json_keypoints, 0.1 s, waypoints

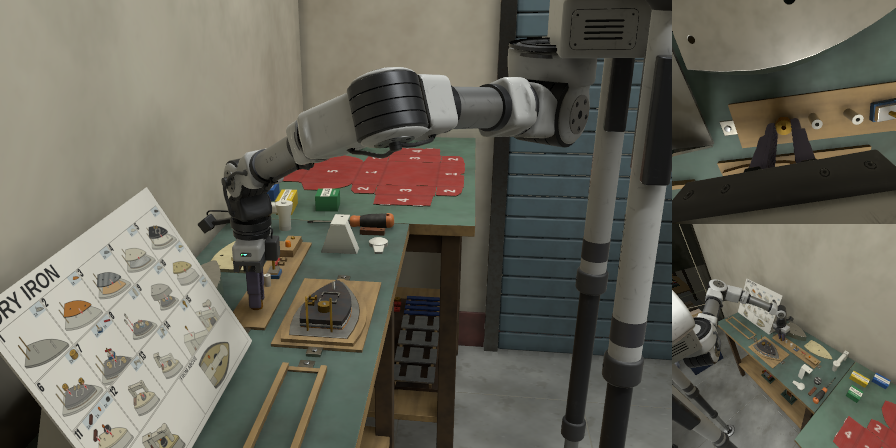R 723 78 826, 0 0 -100, 9 -100 0, 20. Base. Camera 361 1179 1399, 18 -92 -36, -98 -18 -3
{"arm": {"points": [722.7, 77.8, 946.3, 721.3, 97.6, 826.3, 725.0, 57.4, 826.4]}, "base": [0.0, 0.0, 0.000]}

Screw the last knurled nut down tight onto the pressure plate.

{"arm": {"points": [717.3, 75.2, 960.8, 715.2, 92.3, 840.8, 718.1, 57.8, 840.9]}, "base": [0.2, -0.5, 0.001]}
